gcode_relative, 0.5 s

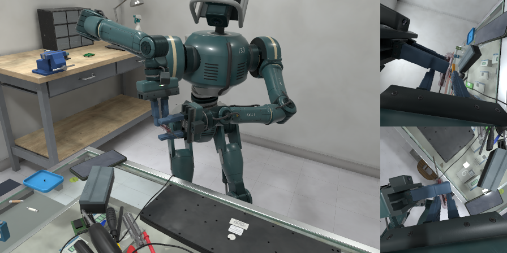R 425 -332 162, 19 6 -98, 27 -96 0, 16. L 456 -333 151, 27 -96 0, 0 0 -100, 40. Camera 1189 -513 530, -85 30 -44, 31 95 6

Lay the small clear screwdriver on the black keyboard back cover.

T1 G91 G1 X1.3 Y-5.4 Z-0.4 A0.0 B0.0 C0.0 S0.0
T2 G91 G1 X-6.8 Y24.3 Z0.1
